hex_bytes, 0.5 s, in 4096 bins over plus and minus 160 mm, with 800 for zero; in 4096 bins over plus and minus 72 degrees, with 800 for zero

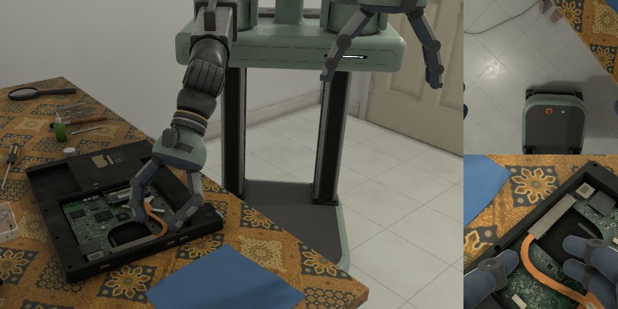R -117 433 600, -28 73 -62, -95 -15 26, 39, tips 0 -28 146, 12 28 147, -12 28 147. L 213 201 627, 0 100 0, -99 0 12, 126, tips 0 75 145, 12 -74 147, -12 -74 147. Camera 465, 0 47 88, 100 0 0

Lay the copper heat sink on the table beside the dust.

7F08347FA800800800AEA800800800800800800800800800800800800800800800000800800800800800800800800800
